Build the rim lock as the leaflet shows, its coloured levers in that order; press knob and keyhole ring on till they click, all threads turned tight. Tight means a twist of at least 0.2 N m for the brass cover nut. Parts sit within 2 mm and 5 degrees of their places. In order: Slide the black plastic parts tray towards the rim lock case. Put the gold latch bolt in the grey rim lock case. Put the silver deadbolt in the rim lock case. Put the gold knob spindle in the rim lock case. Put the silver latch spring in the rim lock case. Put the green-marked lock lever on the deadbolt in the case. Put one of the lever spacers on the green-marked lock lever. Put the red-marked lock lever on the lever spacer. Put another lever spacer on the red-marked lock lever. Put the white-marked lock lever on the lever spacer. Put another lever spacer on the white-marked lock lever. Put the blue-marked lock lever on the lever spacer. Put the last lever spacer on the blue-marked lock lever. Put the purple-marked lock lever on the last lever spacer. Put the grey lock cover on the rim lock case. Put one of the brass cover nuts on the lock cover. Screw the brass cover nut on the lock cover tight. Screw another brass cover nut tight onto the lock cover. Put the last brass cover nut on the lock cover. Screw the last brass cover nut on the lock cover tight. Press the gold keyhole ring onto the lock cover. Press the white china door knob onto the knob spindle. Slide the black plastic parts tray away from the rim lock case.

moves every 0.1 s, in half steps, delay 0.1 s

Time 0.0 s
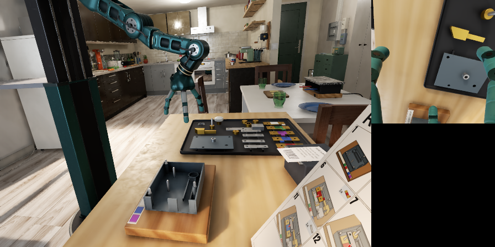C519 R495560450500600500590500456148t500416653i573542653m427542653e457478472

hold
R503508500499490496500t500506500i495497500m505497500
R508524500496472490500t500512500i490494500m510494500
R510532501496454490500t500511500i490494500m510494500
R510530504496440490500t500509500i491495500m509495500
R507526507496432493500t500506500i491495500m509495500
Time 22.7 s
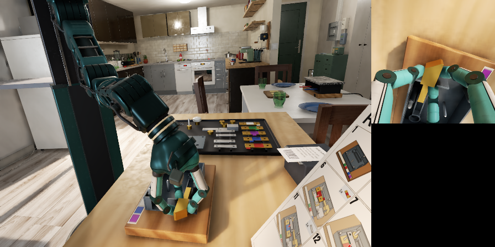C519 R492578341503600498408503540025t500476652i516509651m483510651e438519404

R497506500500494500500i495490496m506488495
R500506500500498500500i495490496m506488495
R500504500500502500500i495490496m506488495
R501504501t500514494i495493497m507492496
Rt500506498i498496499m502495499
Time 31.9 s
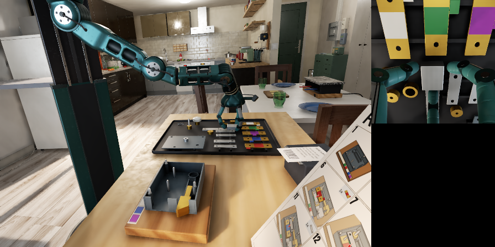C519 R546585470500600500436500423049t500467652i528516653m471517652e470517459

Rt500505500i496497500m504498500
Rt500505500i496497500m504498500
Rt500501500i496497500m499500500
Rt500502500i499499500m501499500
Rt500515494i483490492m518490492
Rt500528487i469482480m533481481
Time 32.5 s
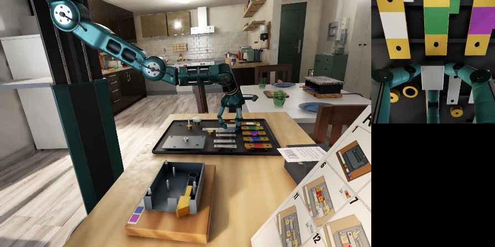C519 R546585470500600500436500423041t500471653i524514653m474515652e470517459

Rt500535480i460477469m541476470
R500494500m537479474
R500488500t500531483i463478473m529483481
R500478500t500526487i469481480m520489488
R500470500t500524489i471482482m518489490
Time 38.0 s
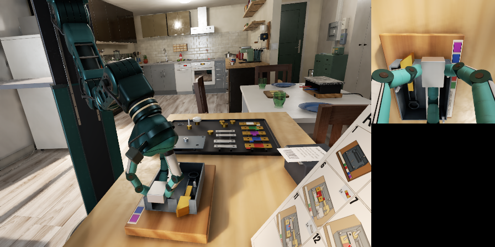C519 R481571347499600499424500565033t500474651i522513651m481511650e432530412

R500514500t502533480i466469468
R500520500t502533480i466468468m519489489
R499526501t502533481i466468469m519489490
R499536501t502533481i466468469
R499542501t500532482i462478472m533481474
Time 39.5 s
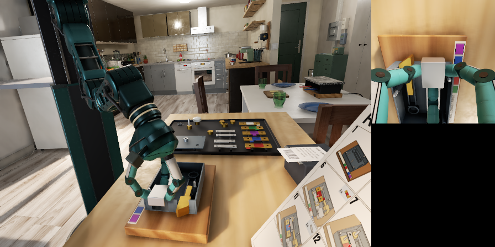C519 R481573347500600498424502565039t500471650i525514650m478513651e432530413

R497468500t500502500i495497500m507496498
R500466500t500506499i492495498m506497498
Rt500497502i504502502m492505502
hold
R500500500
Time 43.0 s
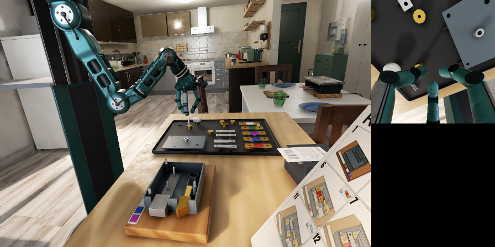C519 R498565475499600500409499458023t500480652i517510653m483510653e430547463

R502520552501480499500
R500512528
hold
hold
hold
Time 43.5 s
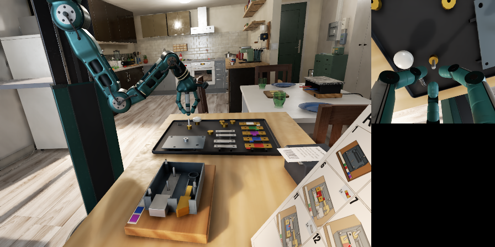C519 R498568483499600500413500450023t500480652i517510653m483510653e429547465

hold
R500520497499500499500
R500538497
R500540497499498499500
R499532499
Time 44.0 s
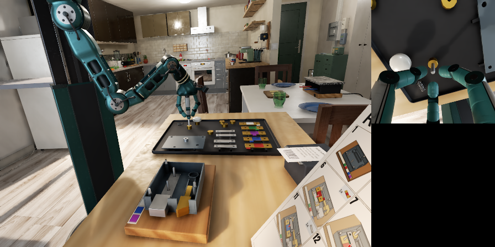C519 R498574482500600499414500450023t500480652i517510653m483510653e426548465

R499524499
R500516500
hold
hold
Rt500503500i497498500m503499500
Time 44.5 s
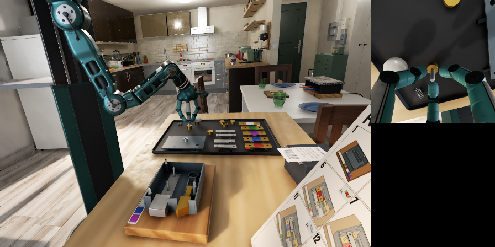C519 R498578482500600499414500449022t500480652i517510653m483510653e424549465

Rt500505500i495497500m504497500
Rt500505500m505497500
Rt500505500i495497500m505497500
Rt500505500i495497500m505497500
Rt500505500i495497500m505497500
Rt500505500i495497500m505497500
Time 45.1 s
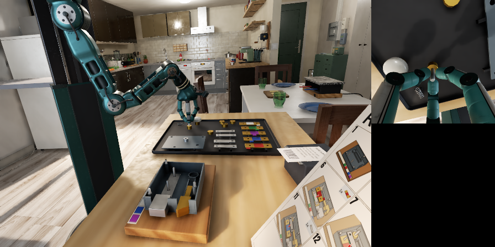C519 R498578482500600499414500450007t500488653i510506653m489506653e424549465

Rt500500499i495497500m501500500
Rt500503498i495497497m505497497
Rt500508496i491495493m511494493
R500500500t500509496i491495493m512493493
R500494500
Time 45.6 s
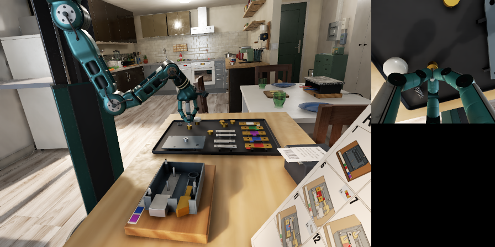C519 R498578482500600499414500450003t500490652i508504653m491505653e424549465

R500486500
R500476500
R500468500
R500458500
R500452500
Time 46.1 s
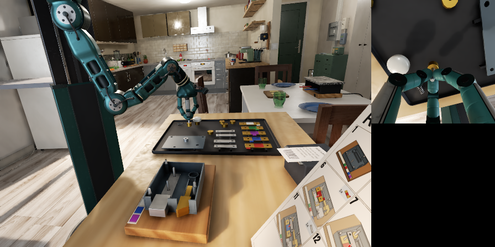C519 R498572482501600499414500450003t500490652i508504652m491505653e427548465

R500468500i490494494m511493493
Rt500509495i489493493m513492492
R500498500t500510495i488493492m514491491
Ri487492492m514491491
R500498494500502500500t500510495m514491491
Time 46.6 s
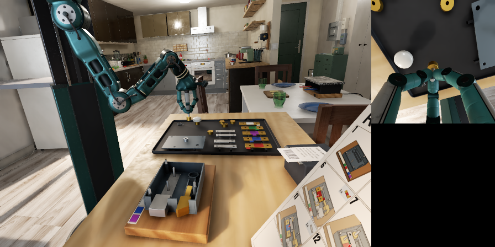C519 R498567482501600499414500450002t500490652i507504652m491505653e429547465

R502490472501508501500m514491491
R503482445501514501500m514491491
R506478416501520501500
R507478398499524501500
R507478387499526501500
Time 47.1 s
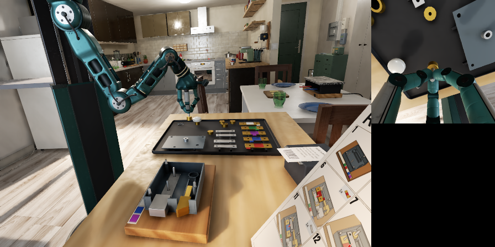C519 R499562466500600500407500462002t500490652i507504652m491505653e432546460

R505480383499526501500
R504484381499528501500
R504486381500528500500
R504486381500526500500
R502488380499526501500
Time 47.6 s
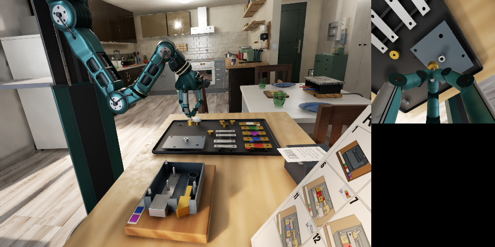C519 R500558437499600501401499484002t500490652i507504652m491505653e436543448

R502490380497528500500
R501492378499528499500m514490491
R499494380499528499500
R499498380499528499500m514490491
R498502381499528499500m514490491
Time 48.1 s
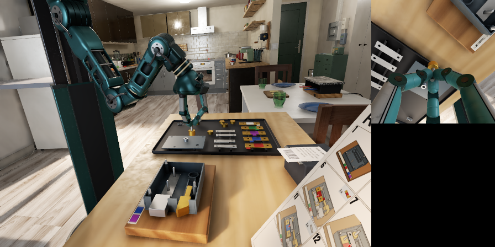C519 R501556405499600501400499510002t500490652i507504652m491505653e439538434

R497508385500526497500m514490491
R498516398500524497500m514490491
R497522414501522499500m514490491
R497526436500518500500m514490491
R499526455499514499500m514490491
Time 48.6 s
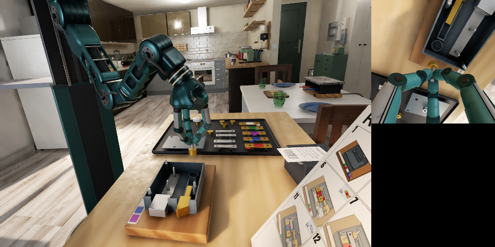C519 R500560378501600503405499532002t500490652i507504652m491505653e440532422

R500518477m514490490
Rm514490490
R500500500500500500500t500509496i490494494m512491492
Rt500507497i492495495m510492494
Rm510492494
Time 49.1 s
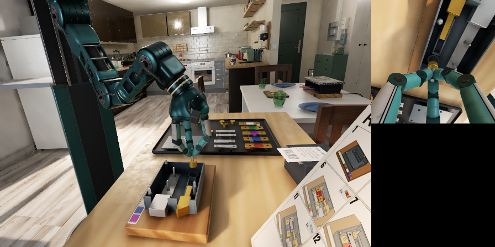C519 R500563373501600503407500536002t500490652i507504652m491505653e440531421

Rm510492494
Rm510492493
R500498503m510492493
Rm510492493
Rm510492494
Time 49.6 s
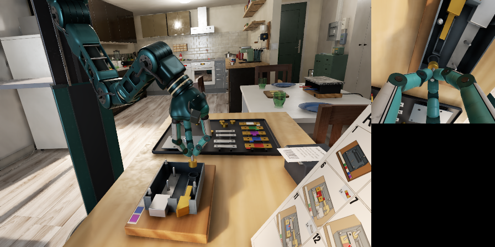C519 R500563374501600503407500536003t500490652i508504652m491505653e440532421

Rm510492494
Rm510492494
Rm510492493
R501510499504500504500m510492493
R506532494514500514500m510492493
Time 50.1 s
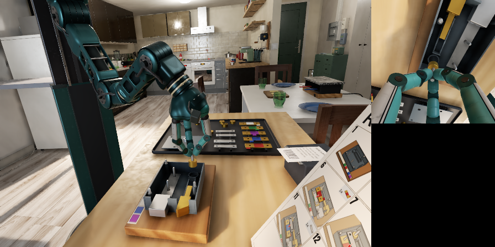C519 R500564374500600504407498536003t500490652i508504652m491505653e440531421

R507538493514500517500m510492494
R504526496507500510500i491494494m510491493
R501512499t500509495i489493493m512491492
R501504499t500508496i491494495m510491493
R500502500499500496500i492495495m510492493
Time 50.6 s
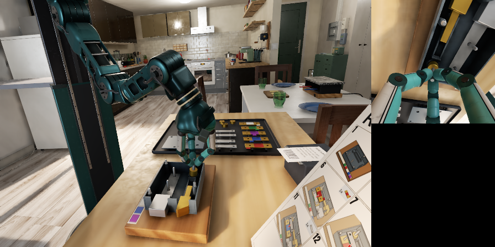C519 R501570373492599511407489536003t500490652i508504652m491505653e443527418

R499502501496500493500m510492493
R496506504491500492500m510492494
R494506506490500490500m510492494
R494504506493500490500m510492494
Rm510492493
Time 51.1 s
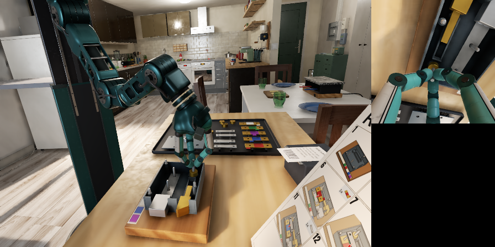C519 R500571373500600505407498536003t500490652i508504652m491505653e439532422

Rm510492493
Rm510492493
Rm510492494
R499502501499500499500m510492494
R497504503496500496500m510492494
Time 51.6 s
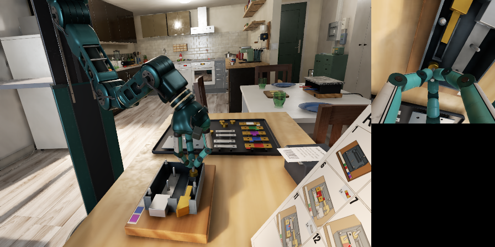C519 R500572373501600504407499536003t500490652i508504652m491505653e438533422

R494504503496500496500t500504498i496497498m505496497
Rt500499500i500500501m501500500
R500502500i501500500m499500500
Rt500499500i501501500m499501500
Rt500498499i502501499m498501499
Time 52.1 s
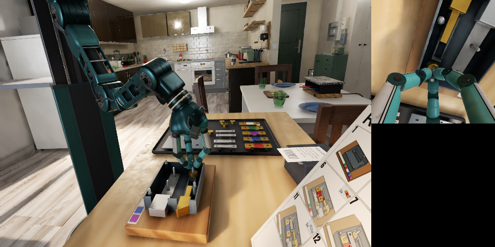C519 R499572374503600502407502536006t500488653i509505653m489506653e437534424

Rt500497499i503501499m498501499
Rt500495500i505503500m496502500
Ri505503500
hold
hold
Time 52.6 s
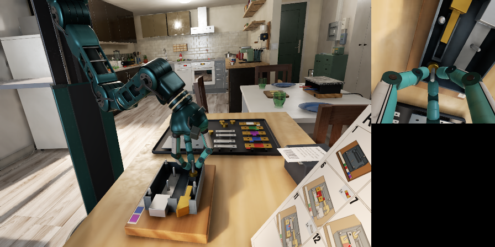C519 R499572374503600502407502536017t500483652i514508652m486508653e437534424

R500492500
R500480500
R500460500
R500442500
R500448500
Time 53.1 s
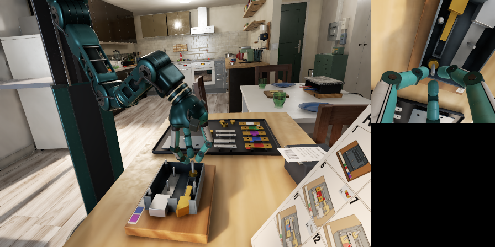C519 R499565374503600502407502536018t500483652i515509652m485509653e438533422

R500472500
hold
hold
hold
Rt500497502i503502502m497502501
Rt500481506i517510506m483510505
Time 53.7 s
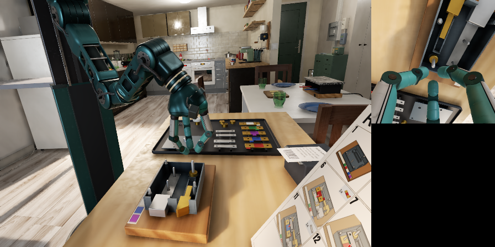C519 R499561374503600502407502536019t500482653i516509653m485509653e439532421

Rt500460505i537521505m462522505
Rt500446499i549528499m451528499
Rt500455495i541524494m459524494
Rt500472495
Rt500487496
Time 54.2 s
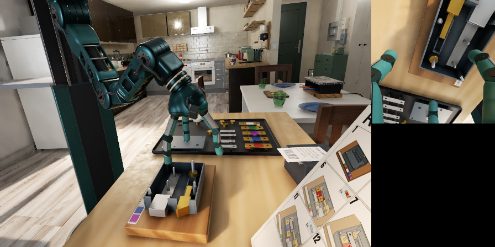C519 R499561374503600502407502536143t500419654i569540654m431540654e439532421

hold
Rt500498499
R500498500t500501500
R500490500e499488501
R500474500e499472501
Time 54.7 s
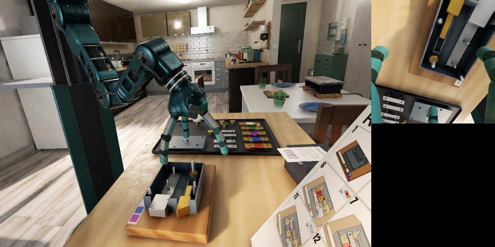C519 R500560374503600502407502536148t500415652i572542652m428542652e439531421

R500460500e499460501
R500456500e500458500
R500462500e499460501
R500476500e499474501
hold
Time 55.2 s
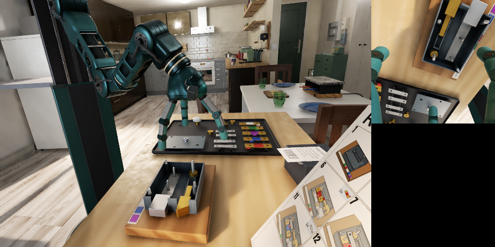C519 R500551374503600502407502536148t500416652i572542652m428542652e439521421

hold
hold
hold
R496500530500492500500t500504500i497498500m503498500
R494504564500482500500t500509500i492495500m508495500
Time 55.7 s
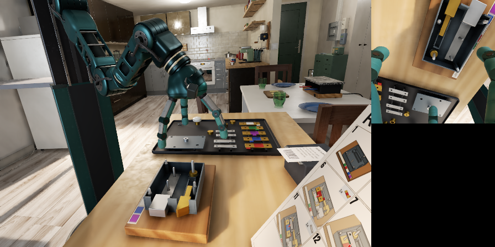C519 R499551376503600502406502534148t500417652i572541652m428541652e439522422

R492508595500472500500t500512500i489494500m511494500
R491508613500468500500t500510500i490494500m510494500
R488508622501466499500t500507500i490494500m510494500
R487510626503464500500t500505500i490494500m511494500
R487512626503464500500t500505500i490494500m510494500
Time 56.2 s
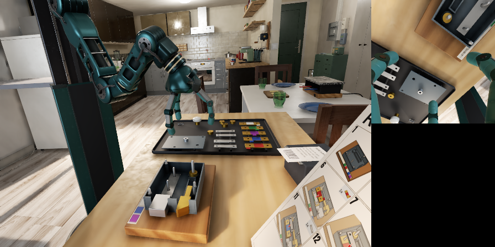C519 R497553405503600503400503506113t500432653i555532652m445532652e433532437

R487514626503464500500t500506500i490494500m510494500
R485514625503466500500t500508500i490494500m511494500
R485514628503466500500t500509500i490494500m510494500
R484516626503466500500t500509500i490494496m510494495
R482520625503464500500t500509500i490494491m510494490
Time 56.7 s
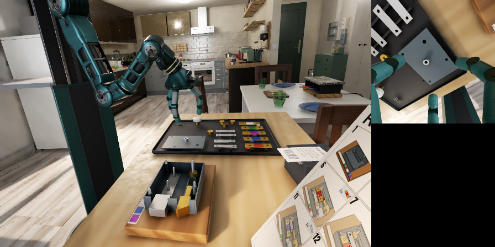C519 R493557439502600504404503474081t500444653i540523652m461523651e424538451

R484522623503464500500t500509500i490494487m510494486
R485524622503466500500t500511497i490494488m510494489
R484526621501466499500t500512492i490494493m510494494
R484532621501466499500t500511489i491495497m509495498
R484538618501466501500t500512487i495497499m505497499
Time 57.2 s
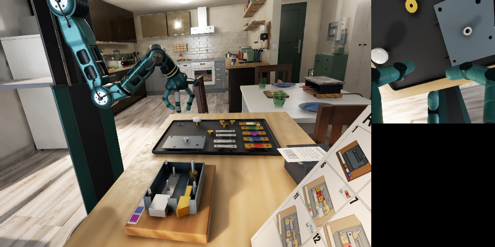C519 R488563472501600505417504444044t500462645i523514637m477513637e416540460

R486544612500468503500t500511492i496498500m503498500
R490548596499472501500t500508496i498499500m502499500
R494552581497478503500t500506499i498499500
R497550561497484503500t500505500
R499542544497488503500t500493502i499499499m501499499
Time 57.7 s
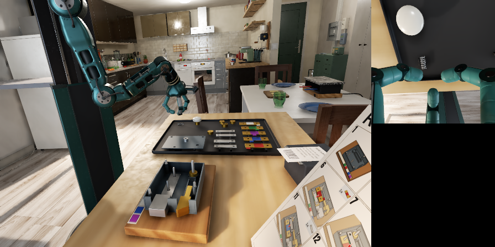C519 R485576496497600501432499426030t500475637i519511637m481511637e415540465

R500524520t500503500i499500500m500500499
R500508506t500504499m499500500
hold
hold
hold
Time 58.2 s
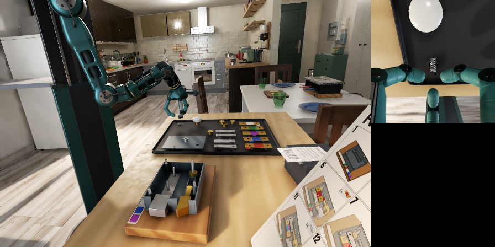C519 R485579498496600501434498425028t500478637i519511637m480511636e415540466

hold
R499520499500496500500
R499538499500494500500
R499542499
R500532500
R499522501
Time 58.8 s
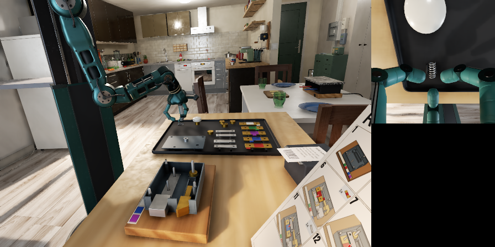C519 R485586498496600501436498423028t500478637i519511637m480511636e414540465

R499514501
R499508499
hold
hold
Rt500502500i497499500m502499500
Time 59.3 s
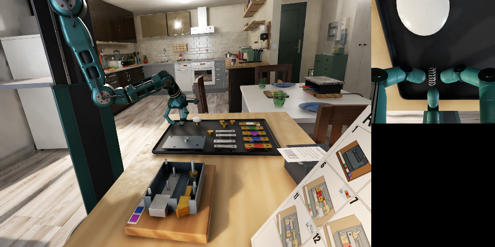C519 R485589498496600501436498423028t500478637i519511637m480511636e413541465

Rt500504500i496497500m504498500
Rt500504500i496497500m504498500
Rt500504500i495497500m504497500
Rt500504500i495497500m504497500
Rt500504500i495497500m504497500
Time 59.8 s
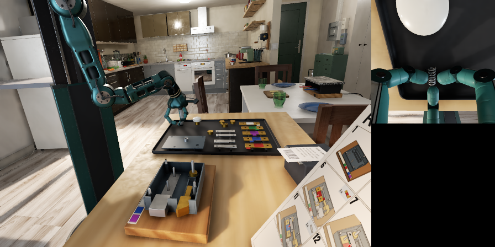C519 R485589498496600501436498423015t500483637i513507637m485508637e413541465

Rt500499500i495497500m504497500
Rt500501499i498499499m501499499
Rt500503497i497498496m503498497
Rm502499498
R500498500i497498498
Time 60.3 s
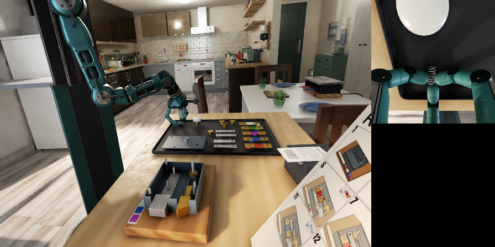C519 R485589498496600501436498423011t500484637i511506636m489506635e413541465

R500492500t500503498
R501486501m500500501
R501478501t500503499
R500470500
R500458500
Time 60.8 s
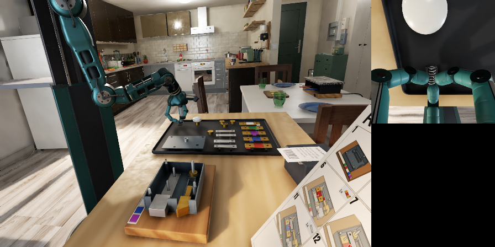C519 R485585498497600501436498423011t500484637i511506637m488507636e414540465

R500454500
R500468500
hold
hold
Ri497497497
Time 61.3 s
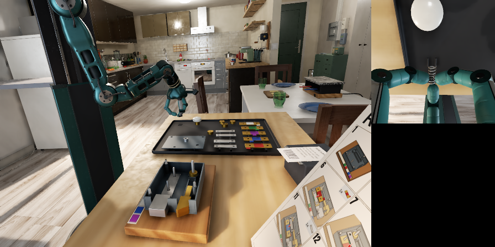C519 R485578498497600501436498423011t500484637i511506637m488507636e415540466

R501498496
R515488476500494500500
R532480450497488500500
R548478421497482500500
R559482404499478501500i497497498
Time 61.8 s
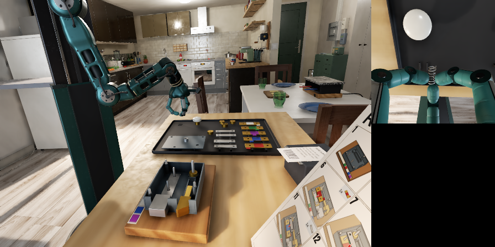C519 R491575488497600499442497418011t500484637i511506637m488507636e421539464

R565486393499474501500i497497498
R563488389496474501500t500504498i497496497
R562488387496474499500t500504497i496496496m501499499
R559490384496472499500i496496496m501499499
R555490383497472497500i496496496m501499499
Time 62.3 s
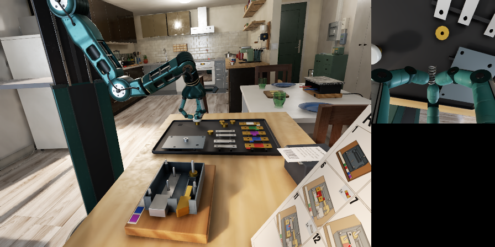C519 R508572459497600496464496407011t500484637i511506637m489507636e440531454

R552490383497472497500i496496497
R547490382496470496500t500504498i497496497m500499500
R542490382494470494500i497496497m500499500
R535490381494468492500i496496497m500499500
R528488379494468492500i496496497m500499500
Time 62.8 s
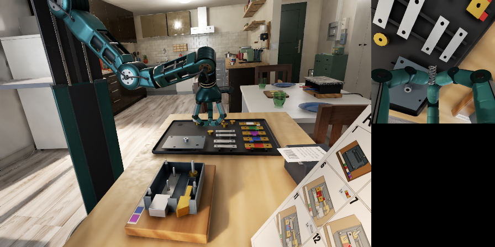C519 R520569427503600493490494401011t500484637i511506637m489507636e456517438

R519486379493466490500t500504497i496496497m500499500
R509484378493464487500i496496497m500499500
R495484378493460487500i496496497m500499500
R484484379491458486500i496496496m500499500
R471486383490456485500i496496496m500499500
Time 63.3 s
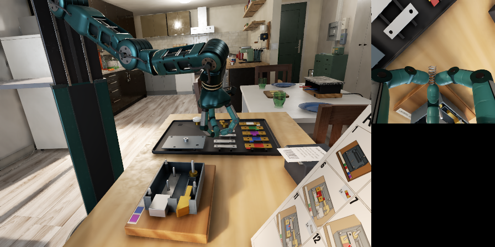C519 R521565394516598491524487404011t500484637i511506637m489507636e461499419

R458490388490454482500i496496497m500499500
R446502398490452482500i497496497m500499500
R436516408488452483500t500503498i497497498m500499500
R434530425488456483500i497497497m500499500
R435536443488462483500i497497497m500499500
